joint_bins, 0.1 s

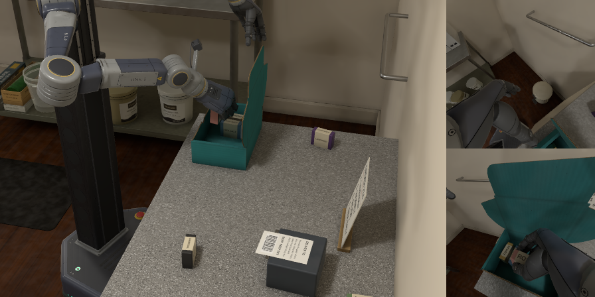R joints 43 73 -105 98 80 -34 48, 441 11 132, -36 54 -76, 91 37 -16, 20, tips 15 29 124, 21 65 125, 4 65 124, -13 63 121, -27 63 109. L joints 49 87 -83 117 70 -115 168, 420 234 240, 31 -21 -93, 13 -95 27, 96, tips 15 12 123, 21 -106 124, 4 -106 125, -13 -107 122, -28 -104 102. Torso joints 727. Base. Camera 1289 -1260 1031, -45 69 -57, 83 55 0

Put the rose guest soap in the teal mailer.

128 125 126 126 127 130 126 15 128 128 128 128 128 128 128 128 128 128 128 128 128 128 128 128 128 128 128 128 128 128 255 128 128 128 128 128 128 128 128 128 128 128 128 128 128 128 128 128 128 128
